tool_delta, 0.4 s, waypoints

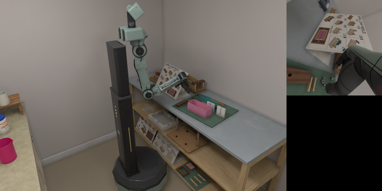R 384 946 1863, 48 87 9, -17 0 98, 32, tips 19 21 149, 20 91 150, 8 52 90, -13 49 79. Base. Camera 1080, -2 47 88, 100 5 0

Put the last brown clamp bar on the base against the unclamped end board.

R559468516470491455499t500500500i500500500m500500500r500500500 B500500500
